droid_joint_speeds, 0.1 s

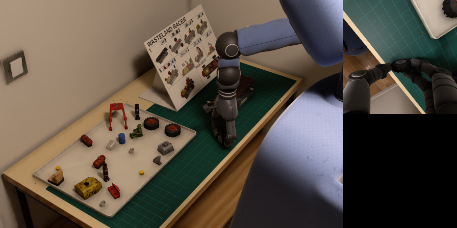R joints 86 55 -103 112 -76 -8 168, 661 -342 40, -1 1 -100, 93 -37 -1, 35, tips 0 -30 176, 15 35 178, -15 20 175. Torso joints 790. Base. Camera -299 648 1151, 63 -50 -59, -62 -78 -1

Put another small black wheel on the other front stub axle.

[0.39, -0.11, -0.25, -0.12, -0.07, 0.26, -0.71, 0.87, 0.000, 0.000, 0.000, 0.000, 0.000, 0.000, 0.000, 0.000, 0.000, 0.003, 0.000, 0.000, 0.00]
